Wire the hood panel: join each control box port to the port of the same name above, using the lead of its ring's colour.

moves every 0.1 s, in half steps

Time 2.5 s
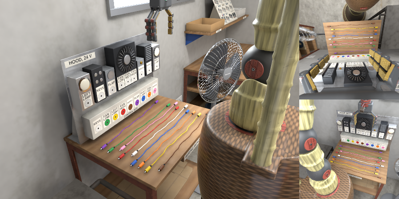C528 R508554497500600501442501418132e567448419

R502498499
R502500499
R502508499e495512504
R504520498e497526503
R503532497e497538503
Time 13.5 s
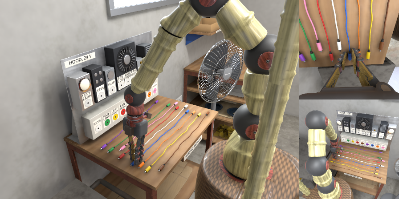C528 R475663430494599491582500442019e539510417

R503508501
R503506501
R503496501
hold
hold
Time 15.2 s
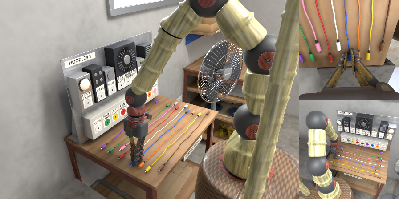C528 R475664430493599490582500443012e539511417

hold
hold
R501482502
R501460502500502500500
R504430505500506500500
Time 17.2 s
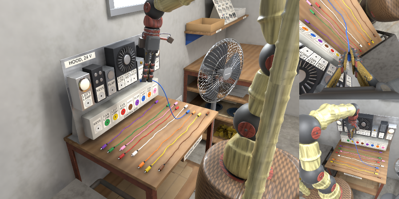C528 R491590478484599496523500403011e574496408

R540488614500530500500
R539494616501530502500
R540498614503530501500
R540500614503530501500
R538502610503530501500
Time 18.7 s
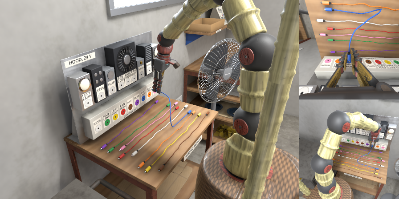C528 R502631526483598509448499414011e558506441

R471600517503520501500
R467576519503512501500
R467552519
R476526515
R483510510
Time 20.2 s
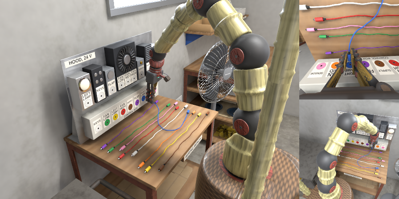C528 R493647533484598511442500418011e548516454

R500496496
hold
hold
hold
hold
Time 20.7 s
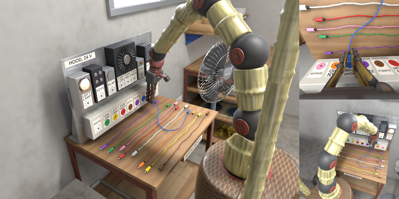C528 R493647532484598511442500418011e548516454

R497496499
R492496501
R488496503
R488498503
R491496504
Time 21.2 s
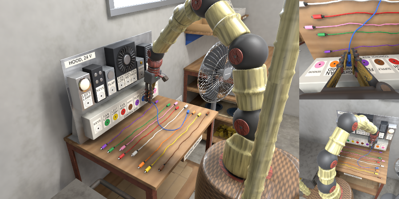C528 R490647533484598511442500418011e547517454

R492494506
R492492506
R491492504501502502500
R486490508503502503500
R483486510504500505500
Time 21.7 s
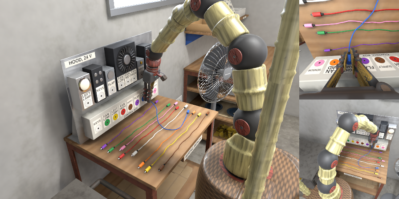C528 R489647535484598511442500419011e546517455

R480486513505500506500
R476486515506500508500
R482488513
hold
hold
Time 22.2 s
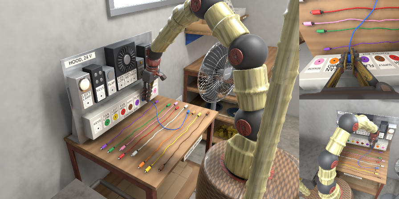C528 R488646535483598511442499419012e545518456

R493492503
R505496496505500506510
R506496493504500505508
hold
hold
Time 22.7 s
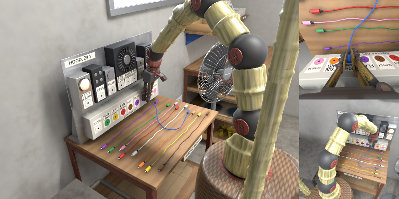C528 R488647535481597513442500418018e547517455

hold
hold
R503496497
R506488495
R511476491
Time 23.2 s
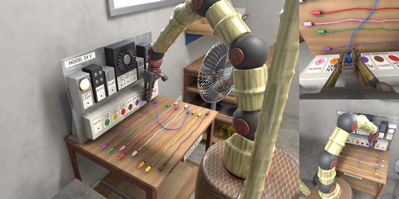C528 R489645534480597514442500419020e548516454

R526458480
R539448470500498500500
R539452461500492500500
R530466454499484498500
R513482440498474496500
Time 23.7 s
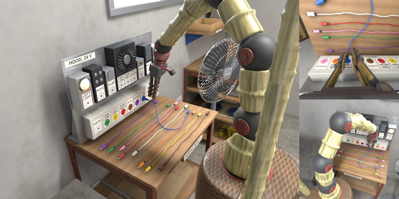C528 R497635526480597512449500414020e555509444

R497490425498468496500
R490498408498464496500
R487500401499462498500
R486500399497460499500
R485500402497460497500
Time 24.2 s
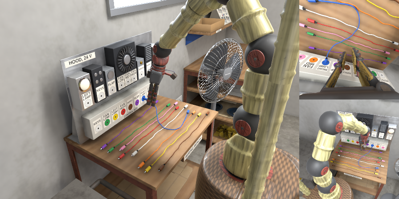C528 R494636502479598505480500402020e558505433

R485502404498460496500
R484502404498460496500
R485502402498460496500
R485502402499460498500
R485502402499460498500
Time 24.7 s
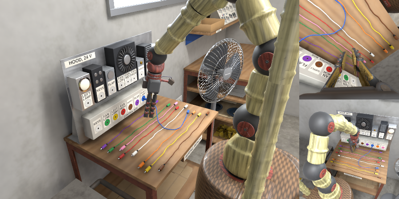C528 R490637476482598498516501401020e560503423

R485502402499460498500
R483502403499460498500
R484502404499460498500
R485502404498460496500
R485502404499462498500
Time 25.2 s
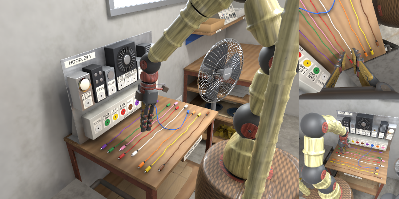C528 R485638451487599494550501413020e562502415

R485502402499462498500
R485500402499460498500
R484500406499460498500
R485504412499464498500
R490510432497470499500
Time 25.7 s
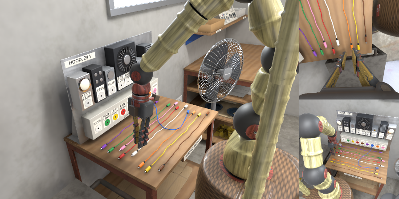C528 R481640427492599492576501434020e561501409

R493514455498478501500
R499520478498486501500
R503522492498492501500
R502514499
hold
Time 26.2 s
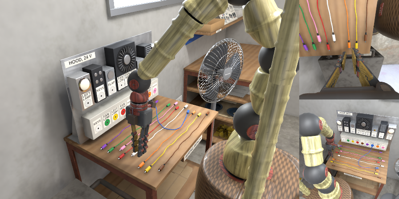C528 R480645422493599490581500442020e557503409

hold
R503496501500500500500
R503498501
R504510505
R508524508
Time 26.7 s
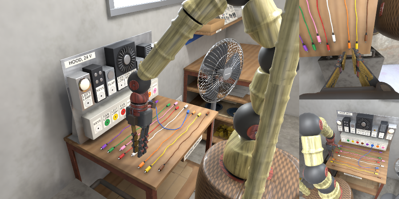C528 R480646423493599490581500442020e557503410

R513540514e466510513
R514550516e462514517
R514548516e463516516
R511540510e471516513
R509526505e475512509
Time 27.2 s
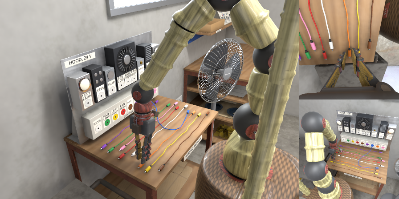C528 R483659426493599490581500442020e549507413

R506520504e479510507
R503516503e479508507
R503516503
R503512501
R503510501
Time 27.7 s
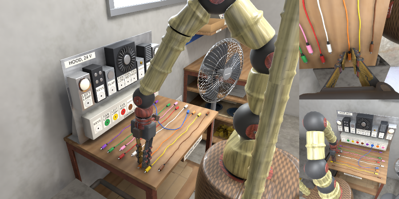C528 R483663426493599490581500442020e545508415

R503504501
hold
R503500501500500500480
hold
hold
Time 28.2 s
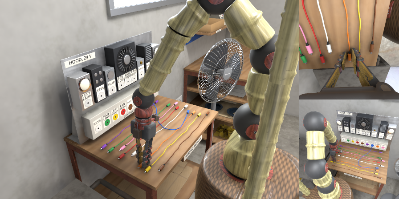C528 R483663426494599490581499442018e544509415

hold
R503500501
hold
hold
hold
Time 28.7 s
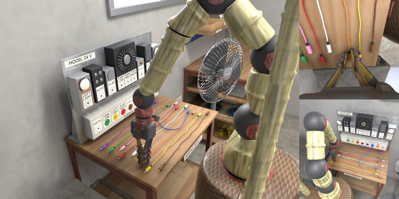C528 R483664427493599490581500442012e544509415

hold
hold
R503482501
R503462501
R503434503501504502500
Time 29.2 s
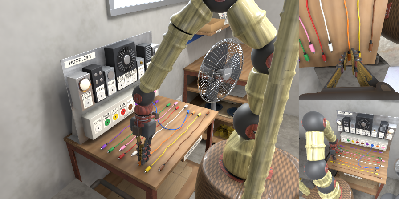C528 R483659427493599490581500442011e547507414

R506414508500510500500
R510404526500518500500
R515404544497522499500
R518404555497524499500
R518402560500526500500
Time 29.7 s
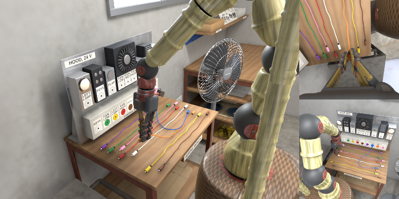C528 R486635436490599491570500428011e565500410

R518402560500526500500
R518402560500526500500
R518402560500526500500
R519402562500526500500
R520404564499526498500
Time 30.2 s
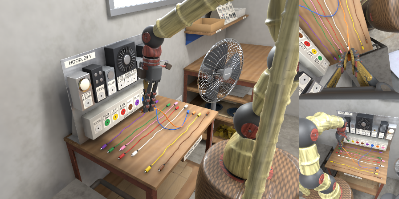C528 R490610451487599493551500414011e577497405

R519406566500526500500
R521412572500526500500
R524420579500526500500
R527438591500526500500
R530458601500528500500
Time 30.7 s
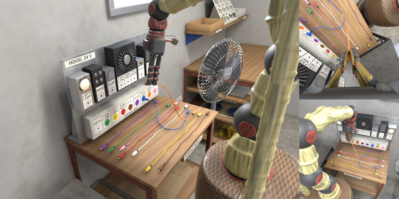C528 R496591472485599495530500405011e579495404

R532478606500528500500
R532490611500526500500
R533496612503526501500
R534498612503526501500
R534498610503526501500
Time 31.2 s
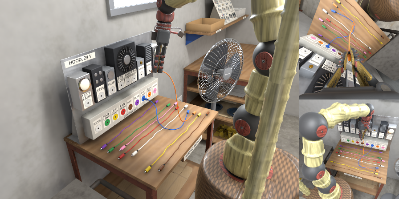C528 R504589500483599498507499400011e572496415

R534498610502526499500
R532500611502528499500
R532502611503528501500
R530508603503526501500
R528516588503524501500
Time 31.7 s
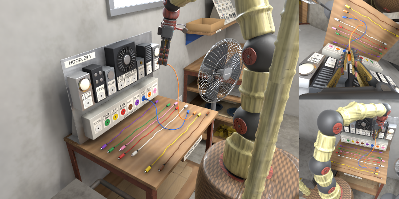C528 R511590528483598502484499401011e566499431

R520538564503524501500
R510560542503524501500
R501586522503526501500
R495604509503526501500
R493612503503526501500
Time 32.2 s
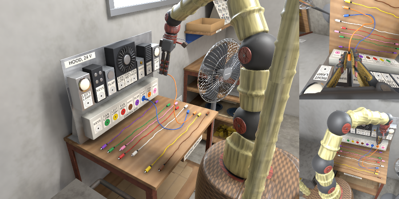C528 R512610536483598507462500407011e563504441

R493612503503526501500
R489612505500526500500
R484610507500526500500
R475602513501520502500
R470590516503514501500
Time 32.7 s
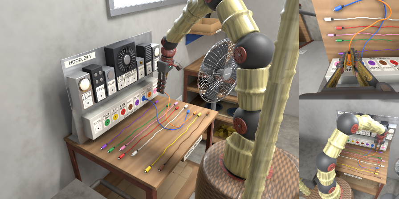C528 R508638540484598510444499417011e557511452

R469566518503508501500
R471542517
R475518513
R484508507
R489500505
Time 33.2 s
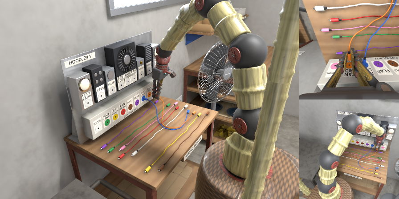C528 R501647544484598511442500418011e551518459

R493498503
R496496502
R498498501
hold
hold
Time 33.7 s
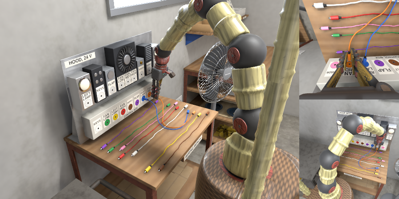C528 R500647545484598511442500418011e551519460

hold
hold
hold
hold
hold
R497494499
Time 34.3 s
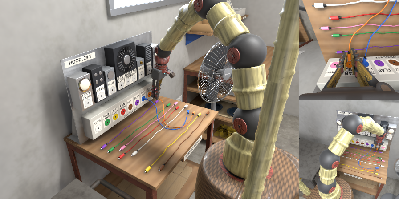C528 R500647545484598511442500418011e551519460

R493494503
R491494504
R491496504
R491496504
R491496504
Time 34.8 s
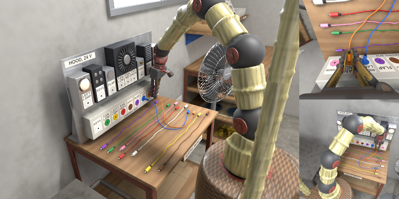C528 R498647546484598511442500418011e549519462

R493494503
R489492505501502502500
R486488508503502503500
R483486512504500505500
R478484514508500508500
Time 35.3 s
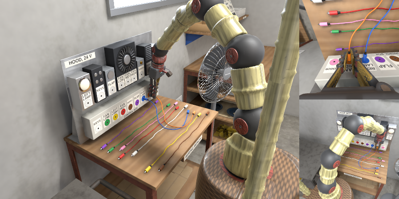C528 R497647547484598511442499419011e548520463

R475484518
hold
R482486513505500506500
hold
hold
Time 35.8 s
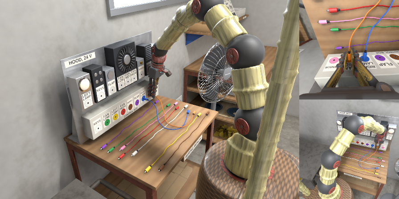C528 R496646548483598511442499419012e548521463

R495490502
R503494497507500506510
R504496494504500505508
hold
hold
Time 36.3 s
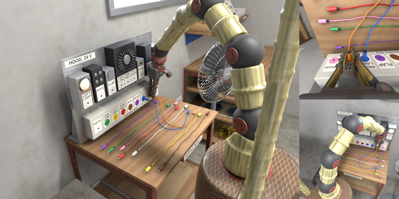C528 R496647548481597513442500419018e549520462

hold
R503494497
R503494497
R506486495
R511476491
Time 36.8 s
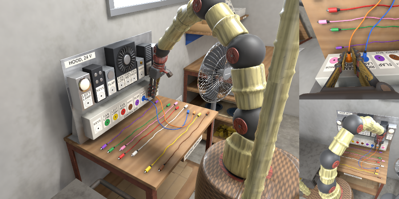C528 R497646547481597513442500419019e550519461

R525458478
R537448466500498500500
R539450459500492500500
R530464449500484500500
R512482429499474498500
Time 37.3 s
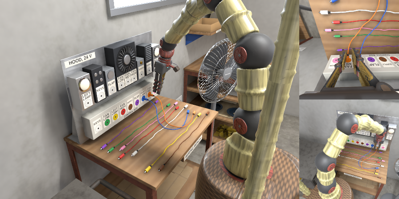C528 R504636539480597513446500416019e557511451

R497492409498468496500
R487498392498464496500
R484500386498462496500
R483500383498460496500
R484500385497460497500
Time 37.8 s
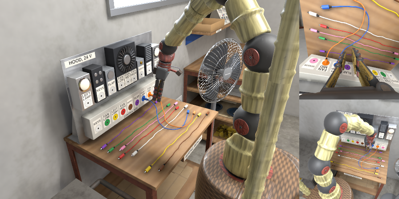C528 R502635512480598506476501403019e560506436

R484502385497460497500
R484502385498460496500
R483502383498460496500
R483502383498460496500
R484504385497460499500
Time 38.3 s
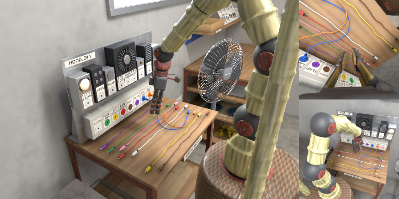C528 R497637482482598499511501401019e563502422

R484502385497460499500
R484502385499460498500
R482500385499460498500
R482502385498460496500
R482502385498460496500
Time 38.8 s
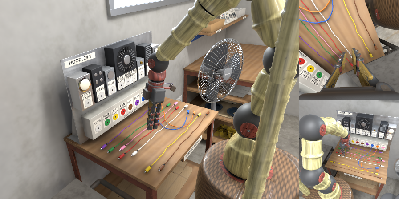C528 R492638453486599494545501411019e567501412

R482502385499460498500
R484502386499460498500
R485502388499462498500
R485504397497464499500
R488508420498470501500
